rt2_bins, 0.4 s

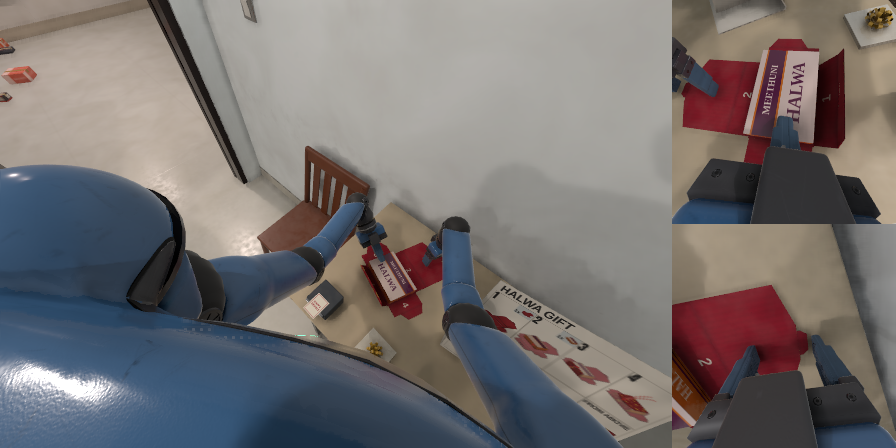R 613 -152 19, 6 -6 -100, 75 -66 8, 76. L 506 37 58, -34 -61 -72, -73 65 -21, 0. Base. Camera 92 29 866, 50 23 -84, 42 -91 0

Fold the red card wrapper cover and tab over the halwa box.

0 130 126 128 136 135 128 49 128 128 128 128 128 128 254 128 128 128
